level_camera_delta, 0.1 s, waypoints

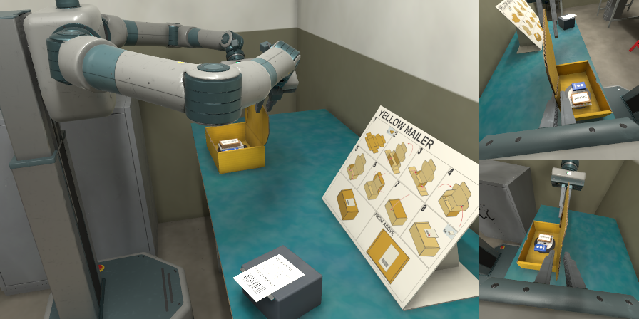R 55 398 1183, -17 71 69, 97 0 24, 25. L 2 444 1390, 17 71 -69, -97 0 -24, 8. Base. Camera 612, -2 44 90, 100 5 0

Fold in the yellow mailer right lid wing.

R533488475500500500500 L500500500500499500499 B500500500
